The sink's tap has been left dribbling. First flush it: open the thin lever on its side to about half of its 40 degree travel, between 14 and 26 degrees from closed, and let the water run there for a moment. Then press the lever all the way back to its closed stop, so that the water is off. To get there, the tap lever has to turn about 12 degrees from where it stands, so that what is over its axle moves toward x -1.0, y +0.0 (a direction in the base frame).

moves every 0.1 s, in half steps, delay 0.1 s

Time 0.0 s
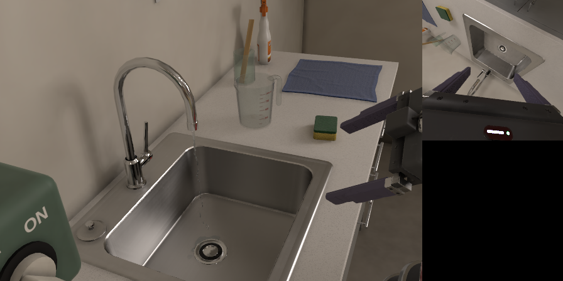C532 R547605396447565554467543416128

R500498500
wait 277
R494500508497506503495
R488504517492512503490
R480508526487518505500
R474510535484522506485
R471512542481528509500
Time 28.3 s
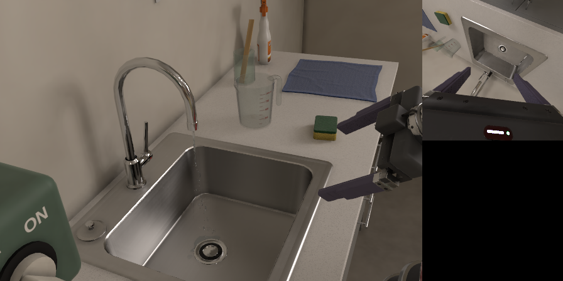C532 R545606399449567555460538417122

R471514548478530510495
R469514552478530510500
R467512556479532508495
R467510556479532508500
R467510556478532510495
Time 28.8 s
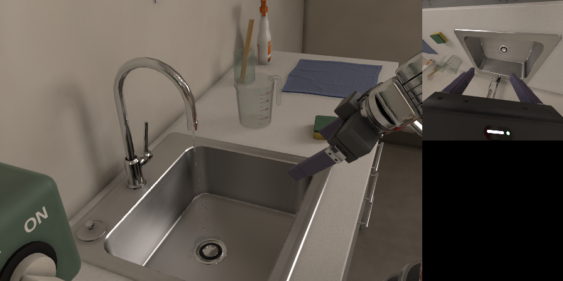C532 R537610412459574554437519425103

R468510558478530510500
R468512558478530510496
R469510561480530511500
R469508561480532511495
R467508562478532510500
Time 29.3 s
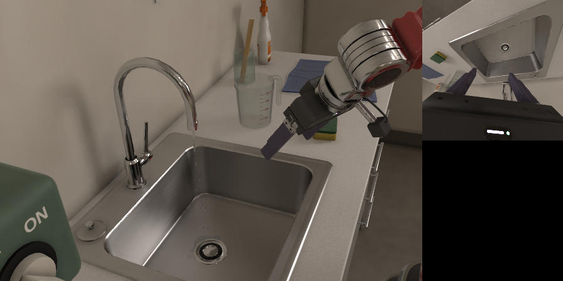C532 R528613427467581548417499444094

R467508562478532510495
R467508562481530509500
R468508560481530509495
R465508561478532510500
R465506561478532510496
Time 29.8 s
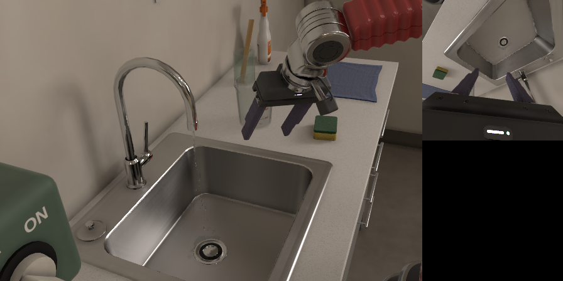C532 R519616443472587540406484470079

R464506559478532510500
R464506559480530511495
R462506558480530511500
R463506556480532511495
R461506555479532508500
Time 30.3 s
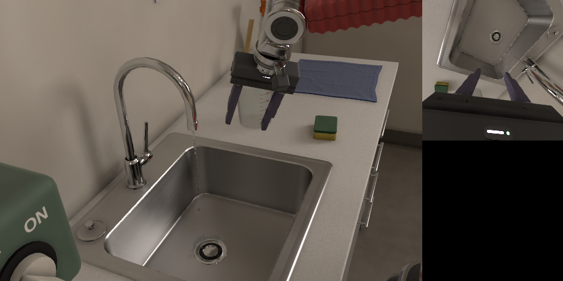C532 R509618458474592530404473502070

R462506553479530508495
R459506550478530510500
R458504547480532511495
R456506546478532510500
R455506544478532510496
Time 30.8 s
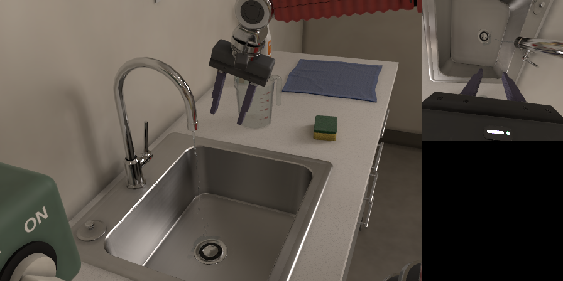C532 R500620470474595519410469531056

R456506542478530510500
R454504537480530511495
R452504536480532511500
R450504531478532510495
R449506528478532510500
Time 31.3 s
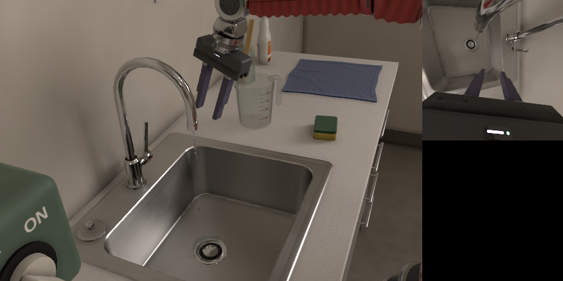C532 R487622481470595508427472563046

R447506523478530510495
R446506520478530510500
R445506518478532510500
R443504510480532511500
R441504505480530511500
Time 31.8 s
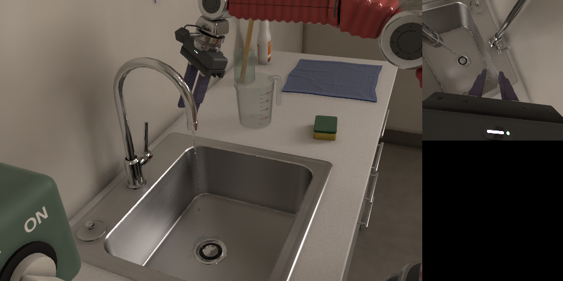C532 R473624487463593498450482585036

R445504502480528511500
R451506498483524510500
R462502497486520507500
R471502496489514504500
R486500498495508502500
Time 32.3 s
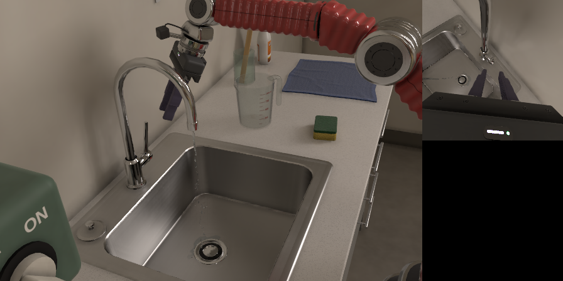C532 R460626487455589493472494596036

R494498498
hold
hold
hold
hold
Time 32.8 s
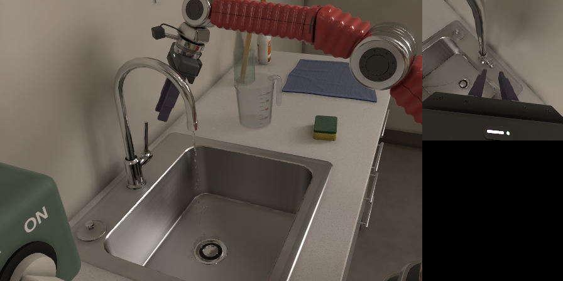C532 R458626487454589492476496597036

R502496501
R502494501
hold
hold
hold
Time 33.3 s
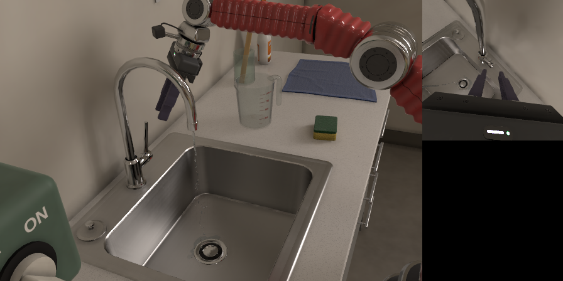C532 R458626487454589492476496597036

hold
hold
hold
hold
hold
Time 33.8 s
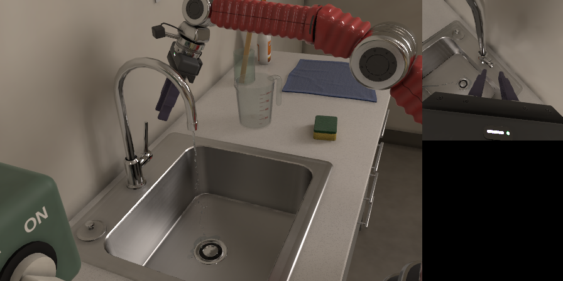C532 R458626487454589492476496597036

hold
hold
R483506493
R465518489
R454532487501500503500
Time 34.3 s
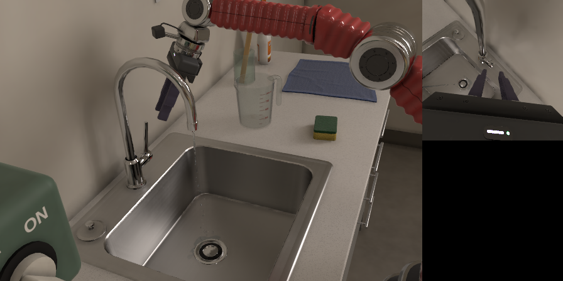C532 R457626487454589492476496597036

R455538489501500503500
R461536490
R470532494
R484518497
R492512499
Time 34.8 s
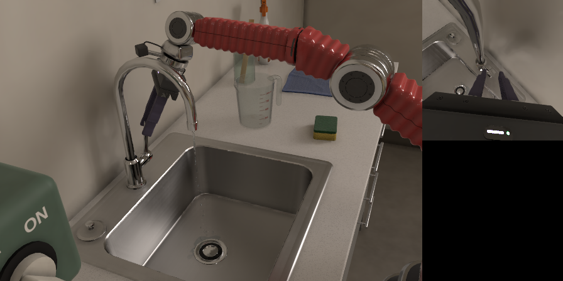C532 R447635484454588492475496597036

hold
hold
R500496500
R500496500500500500464
hold
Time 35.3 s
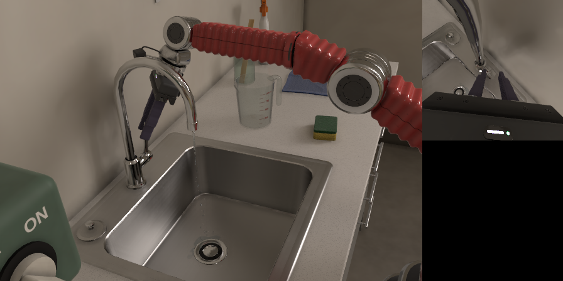C532 R445637484454588492476496597036

hold
hold
hold
hold
hold
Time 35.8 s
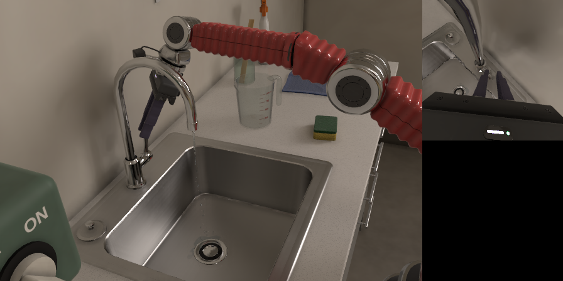C532 R445637484454588492476496597019

hold
hold
R502498501504500506500
R505498498506500511500
R511500496508500517500
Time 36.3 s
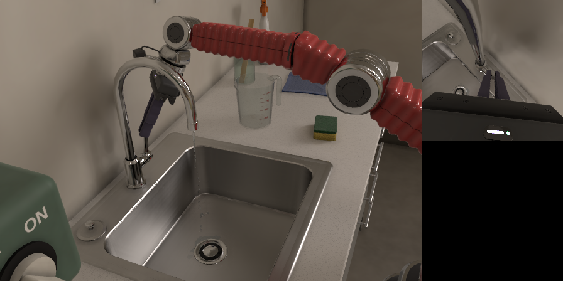C532 R445637484453588492475496597012

R513500495512500518500
R516502494514500519500
R516502494513500516500
R513502495510500511500
R511502496508500506500
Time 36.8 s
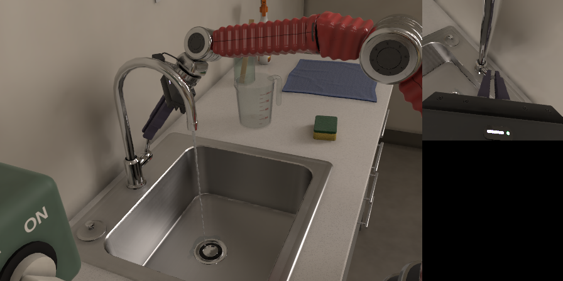C532 R448638483439579497477486596012

hold
R505500498504502500500
hold
hold
R504500500503500497500
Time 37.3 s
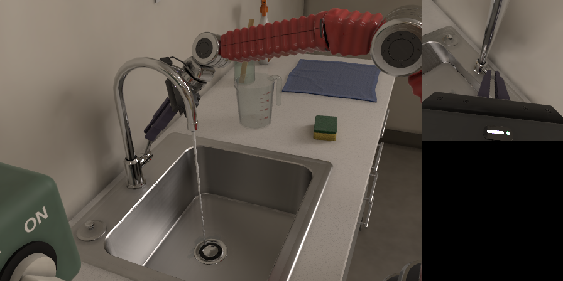C532 R448638482435576499478482596011

hold
hold
hold
hold
hold
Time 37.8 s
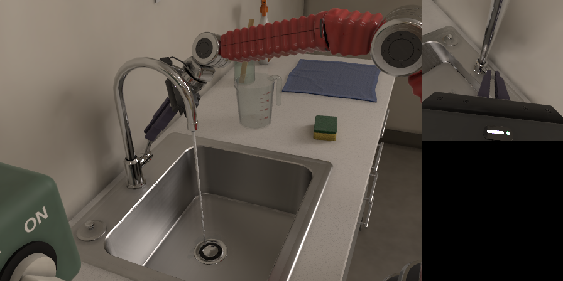C532 R448638482435576499478482596011

hold
hold
hold
hold
hold
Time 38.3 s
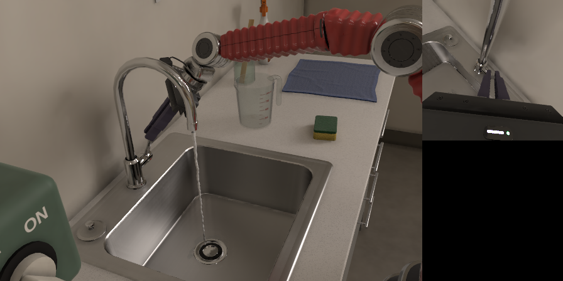C532 R448638482435576499478482596011

hold
hold
hold
hold
hold
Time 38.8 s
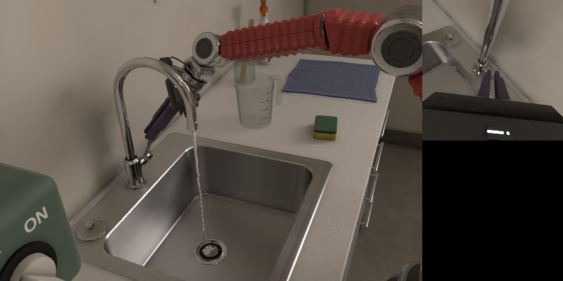C532 R448638482435576499478482596011

hold
hold
hold
hold
hold
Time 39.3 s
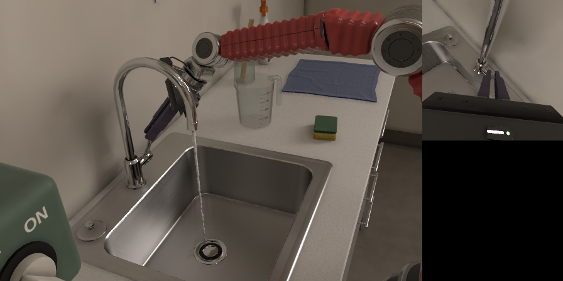C532 R448638482435576499478482596011

hold
hold
hold
hold
R499498502500500496500
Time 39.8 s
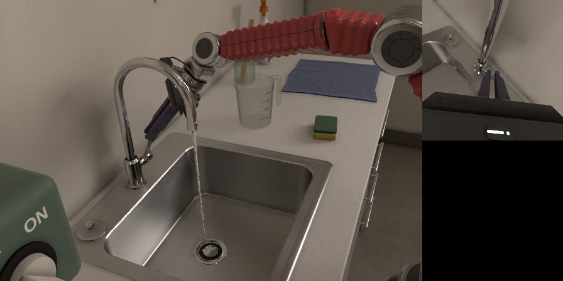C532 R448638482435576499478482596011

R495496502495498496500
R487494505488498493500
R481492509483498495500
R476492509478498495500
R476494511477498497500
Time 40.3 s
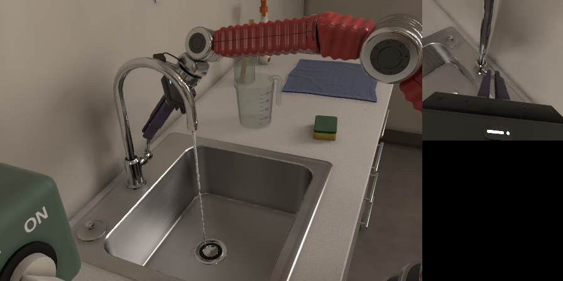C532 R447637483439579494476489597011

R476494511477500497500
R480496511479500498500
R484498511484500497500
R490498509487500499500
hold
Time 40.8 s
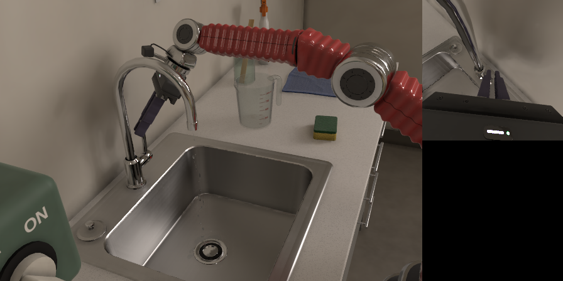C532 R442637484443580482475505597012

R495498507496502500500
hold
hold
R497498507497502501524
hold
